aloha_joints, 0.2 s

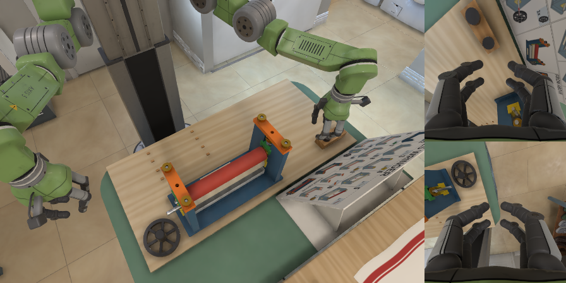R joints 20 0 97 13 125 142 -154, 517 -356 263, 0 1 -100, -19 -98 -1, 19, tips 18 -17 146, 18 17 147, -18 17 146, -18 -17 147. L joints 18 25 44 28 140 119 -90, 605 361 125, 0 -1 -100, 85 -52 0, 42, tips 18 29 146, 18 -29 146, -18 -29 147, -18 29 147. Torso joints 833. Base. Camera 851 -181 800, -48 26 -83, 51 86 -3
[0.307, 0.434, 0.764, 0.489, 2.439, 2.084, -1.563, 0.34, 0.018, 0.029, 0.146, 0.018, -0.029, 0.146, -0.018, -0.029, 0.147, -0.018, 0.029, 0.147, 0.354, 0.001, 1.685, 0.233, 2.182, 2.480, -2.696, 0.15, 0.018, -0.017, 0.146, 0.018, 0.017, 0.147, -0.018, 0.017, 0.146, -0.018, -0.017, 0.147, 0.833, 0.000, 0.000, 0.000]

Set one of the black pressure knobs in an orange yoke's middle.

[0.347, 0.493, 0.633, 0.501, 2.492, 1.981, -1.387, 0.34, 0.018, 0.029, 0.146, 0.018, -0.029, 0.146, -0.018, -0.029, 0.147, -0.018, 0.029, 0.147, 0.355, 0.002, 1.685, 0.232, 2.182, 2.480, -2.697, 0.15, 0.018, -0.018, 0.146, 0.018, 0.018, 0.147, -0.018, 0.017, 0.146, -0.018, -0.018, 0.146, 0.833, 0.000, 0.000, 0.000]
